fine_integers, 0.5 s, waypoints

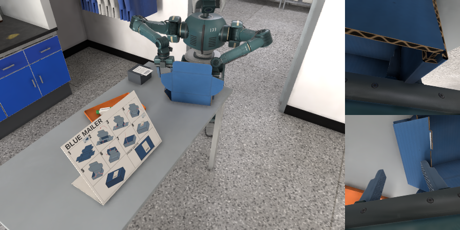R 495 -177 130, 0 8 -100, 0 100 8, 68. L 514 108 22, 47 0 -89, 0 100 0, 9. Base. Camera 1785 124 964, -74 -15 -66, -20 98 0
49507,-17653,12956,42,31357,1233,6766,51364,10781,2187,-2,26573,28,941,0,0,0

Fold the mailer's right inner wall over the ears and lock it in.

50291,-13927,9456,-215,29794,5992,7527,51568,10837,575,60,26266,79,784,29,6,0
